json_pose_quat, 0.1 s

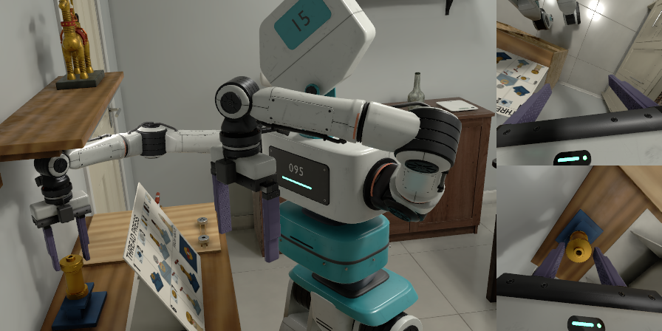R 583 -362 156, 0 0 -100, -100 2 0, 64. L 411 159 359, 0 0 -100, 0 100 0, 128. Base. Camera 892 840 810, -55 -76 -35, -80 60 -6
{"right": {"position": [0.583, -0.362, 0.156], "rotation": [0.001, 0.699, -0.715, -0.001], "gripper": 0.064}, "left": {"position": [0.411, 0.159, 0.359], "rotation": [0.000, 0.001, -1.000, 0.001], "gripper": 0.128}, "base": [0.000, 0.000, 0.000]}

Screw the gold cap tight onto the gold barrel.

{"right": {"gripper": 0.024}}
